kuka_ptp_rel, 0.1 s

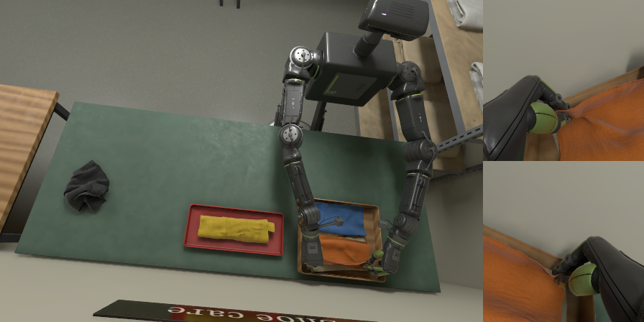R joints 77 5 -73 26 64 -25 28, 796 -68 50, 33 33 -89, 94 -1 35, 0, tips 15 41 124, 25 49 125, 6 45 125, -10 43 56, -22 42 51. L joints 78 17 -81 35 83 -22 18, 792 135 55, 34 -36 -87, -93 1 -36, 0, tips 14 -43 124, 24 -47 125, 6 -50 126, -10 -43 56, -22 -42 51. Torso joints 380. Base. Camera 760 -444 1005, -34 4 -94, -10 99 8

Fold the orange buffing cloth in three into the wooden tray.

R: PTP_REL {A1 0.09, A2 0.02, A3 0.08, A4 -0.01, A5 0.07, A6 -0.11, A7 -0.12}
L: PTP_REL {A1 0.06, A2 0.03, A3 0.00, A4 0.04, A5 -0.01, A6 -0.06, A7 0.03}
